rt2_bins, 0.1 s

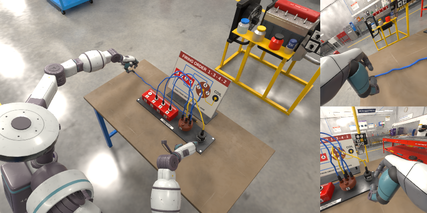R 718 -247 167, 45 48 -75, 82 -55 14, 15, tips 24 33 133, 26 83 136, 9 54 93. L 936 569 62, 9 -9 -99, -99 -13 -8, 15, tips 24 -33 133, 26 -83 136, 9 -54 93. Base. Camera 173 -640 1369, 41 46 -79, 75 -66 0

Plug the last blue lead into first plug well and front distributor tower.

0 125 125 127 123 131 130 222 128 128 128 128 128 128 128 128 128 133 140 123 137 131 123 224 128 128 128 128 128 128 128 128 128 128 128 128
